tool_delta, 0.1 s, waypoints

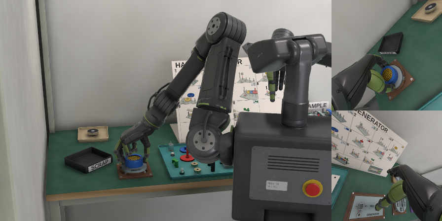R 348 575 1730, 0 100 0, 17 0 98, 96, tips 15 -12 123, 21 106 124, 4 106 125, -13 107 122, -28 104 102. L -105 748 1592, 0 100 0, 100 0 -1, 53, tips 16 -13 125, 24 -81 125, 6 -80 125, -10 -43 56, -22 -42 51. Base. Camera 1571, 0 34 94, 100 1 0

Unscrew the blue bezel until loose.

R500500500500500500500 L500501500500500513502t500502500i500497500m500497500r500500500l500500500 B500500500
